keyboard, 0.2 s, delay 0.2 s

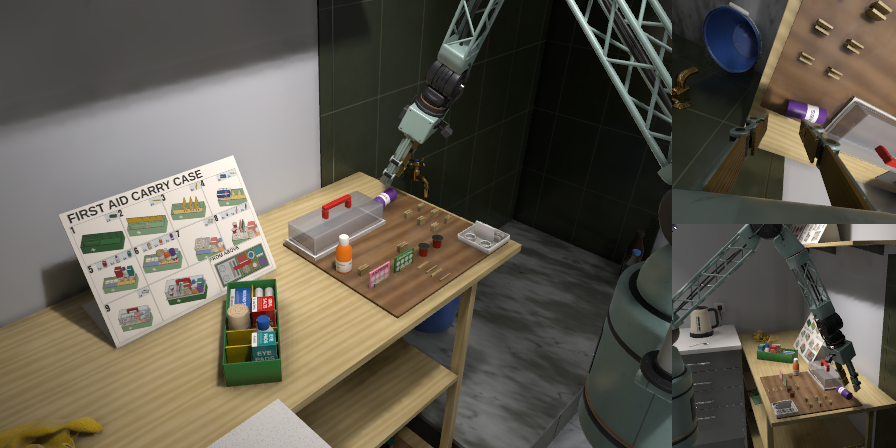R 166 752 1514, -35 91 20, -49 0 -87, 64. Camera 847, 0 52 85, 100 0 0

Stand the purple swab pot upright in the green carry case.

> d3 w5 i1 q13 j3
